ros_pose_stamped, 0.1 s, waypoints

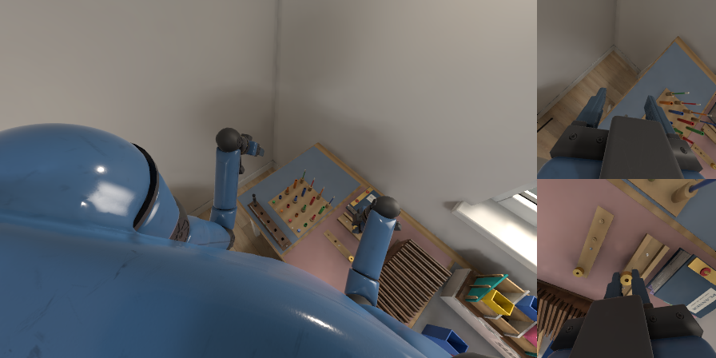R 447 -215 836, -1 0 -100, 97 25 -1, 20. L 511 301 1006, 56 0 -83, 12 -99 9, 70. Base. Camera 92 29 1595, 47 22 -86, 43 -90 0
right_pose: {position: {x: 0.4467, y: -0.2151, z: 0.8364}, orientation: {x: -0.613, y: -0.790, z: 0.004, w: 0.002}}
right_gripper: {position: 0.0202}
left_pose: {position: {x: 0.5111, y: 0.3007, z: 1.0058}, orientation: {x: 0.953, y: 0.072, z: 0.293, w: 0.024}}
left_gripper: {position: 0.0700}
base: {forward: 0.0000, left: 0.0000, turn_left: 0.000}

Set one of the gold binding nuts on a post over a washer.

right_pose: {position: {x: 0.5722, y: -0.2271, z: 0.8614}, orientation: {x: -0.492, y: -0.871, z: 0.006, w: 0.005}}
right_gripper: {position: 0.0109}
left_pose: {position: {x: 0.5109, y: 0.3007, z: 1.0051}, orientation: {x: 0.953, y: 0.072, z: 0.293, w: 0.024}}
base: {forward: -0.0002, left: -0.0001, turn_left: 0.000}
